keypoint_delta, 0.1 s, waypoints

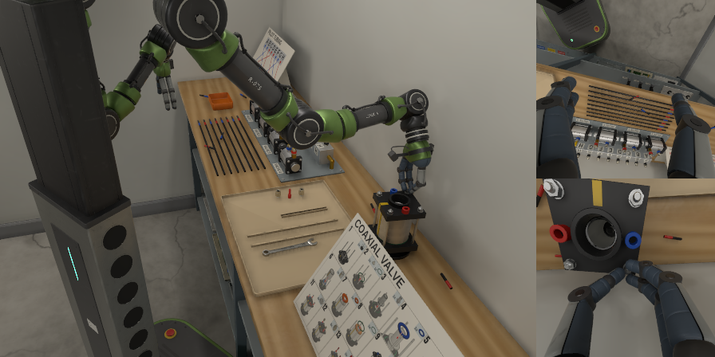R 412 732 1070, 0 100 1, -32 -1 95, 0, tips 0 -9 146, 12 9 147, -12 7 148. L -360 645 1493, 0 100 0, -44 0 90, 126, tips 0 75 145, 12 -74 147, -12 -74 147. Base. Camera 1780, 0 55 83, 100 -1 0

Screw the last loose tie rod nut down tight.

R502495501512500502487501496t500500500i500499500m500509502 L499500499498499500502500502 B500500500
